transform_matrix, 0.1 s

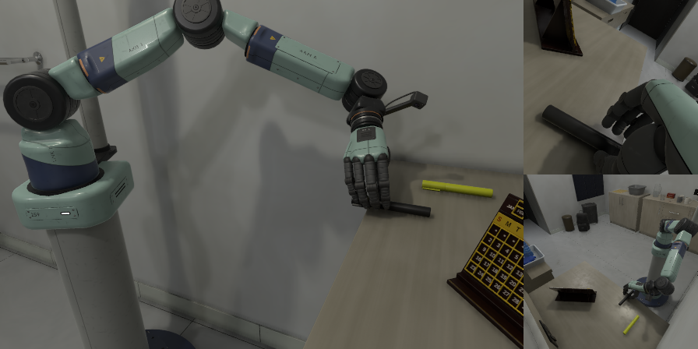R 220 682 20, 33 13 -94, 89 -36 27, 27, tips 14 26 124, 21 68 125, 4 68 125, -12 69 122, -27 71 109. Camera 803 472 326, -92 -1 -39, 1 100 -4
matrix: 0.304 0.894 0.330 0.220 0.924 -0.360 0.126 0.682 0.231 0.267 -0.935 0.020; gripper: 0.027; thumb: 0.014 0.026 0.124; index: 0.021 0.068 0.125; middle: 0.004 0.068 0.125; ring: -0.012 0.069 0.122; little: -0.027 0.071 0.109

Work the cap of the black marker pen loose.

matrix: 0.298 0.896 0.329 0.221 0.927 -0.354 0.126 0.681 0.229 0.268 -0.936 0.017; gripper: 0.028; thumb: 0.015 0.025 0.124
